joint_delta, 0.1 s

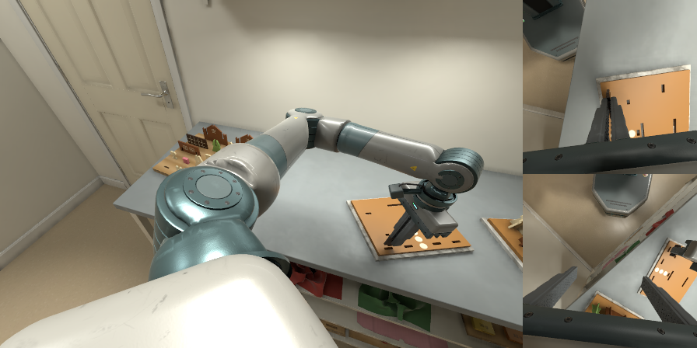R joints 104 17 -84 90 -76 100 -106, 601 -25 300, 0 0 -100, 0 100 0, 128. L joints 71 46 -73 116 -101 98 -128, 539 232 70, 0 1 -100, 27 96 1, 5. Torso joints 754. Base. Head 69 43. Camera 87 78 604, 26 68 -68, 93 -36 0

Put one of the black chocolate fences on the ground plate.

L496500499499495495500495 B500500500
